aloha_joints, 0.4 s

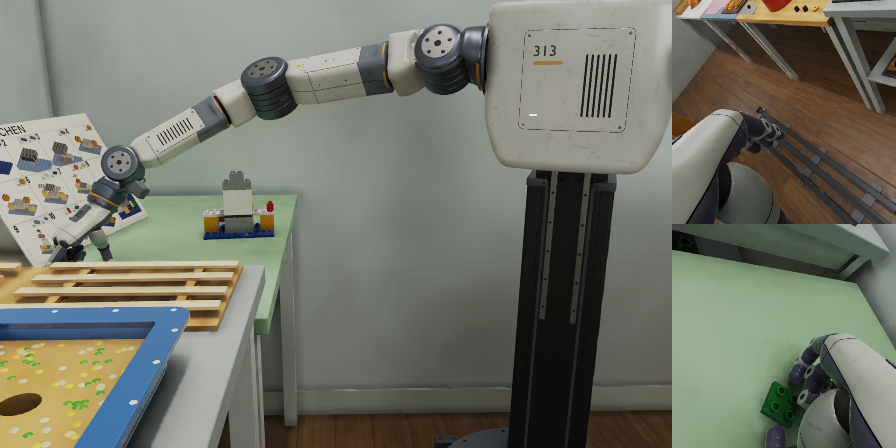R joints 31 82 -65 43 137 -31 -42, 400 -806 761, 0 0 -100, 92 -39 0, 28, tips 16 17 107, 16 77 108, 6 44 74, -10 40 66, -21 39 59. L joints 75 38 -45 104 54 -103 45, 592 199 1085, 0 0 -100, -100 0 0, 96, tips 15 12 123, 21 -106 124, 4 -106 125, -13 -107 122, -28 -104 102. Torso joints 648. Base. Camera 1168 54 1150, -88 -40 -26, -41 91 -1
[1.308, 0.671, -0.790, 1.814, 0.935, -1.804, 0.788, 1.00, 0.015, 0.012, 0.123, 0.021, -0.106, 0.124, 0.004, -0.106, 0.125, -0.013, -0.107, 0.122, -0.028, -0.104, 0.102, 0.549, 1.428, -1.130, 0.746, 2.400, -0.542, -0.741, 0.29, 0.016, 0.017, 0.107, 0.016, 0.077, 0.108, 0.006, 0.044, 0.074, -0.010, 0.040, 0.066, -0.021, 0.039, 0.059, 0.648, 0.000, 0.000, 0.000]

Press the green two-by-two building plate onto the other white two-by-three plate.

[1.308, 0.670, -0.790, 1.813, 0.934, -1.804, 0.788, 1.00, 0.015, 0.012, 0.123, 0.021, -0.106, 0.124, 0.004, -0.106, 0.125, -0.013, -0.107, 0.122, -0.028, -0.104, 0.102, 0.547, 1.417, -1.127, 0.733, 2.403, -0.541, -0.750, 0.24, 0.016, 0.022, 0.107, 0.016, 0.072, 0.108, 0.006, 0.044, 0.074, -0.010, 0.041, 0.066, -0.021, 0.039, 0.059, 0.648, 0.000, 0.000, 0.000]
